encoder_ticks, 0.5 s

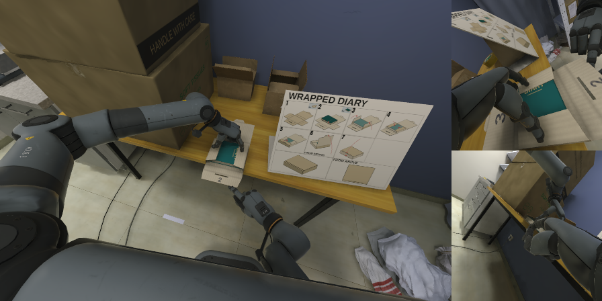R joints -30 29 -44 123 6 -10 -6, 356 -11 711, 43 39 -81, 59 56 58, 0, tips 35 77 94, 29 109 120, 6 41 64, -13 38 59. L joints 56 54 -66 102 95 -49 -35, 541 57 790, 0 -3 -100, -11 99 -3, 71, tips 17 18 118, 28 -95 126, 6 -44 75, -13 -40 67. Torso joints 583. Base. Head 9 53. Camera 121 12 1330, 59 9 -80, 15 -99 0
1709,2374,1552,3449,2116,1939,1976,0,35,77,94,29,109,120,6,41,64,-13,38,59,2680,2665,1300,3213,3126,1489,1646,71,17,18,118,28,-95,126,6,-44,75,-13,-40,67,583,0,0,2048,2146,2655

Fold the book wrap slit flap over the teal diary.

1752,2365,1579,3533,2125,1779,2004,0,35,77,94,29,110,121,6,41,64,-13,37,60,2681,2658,1289,3205,3112,1488,1652,69,16,17,119,28,-94,126,6,-44,75,-13,-40,67,583,0,0,2048,2146,2655
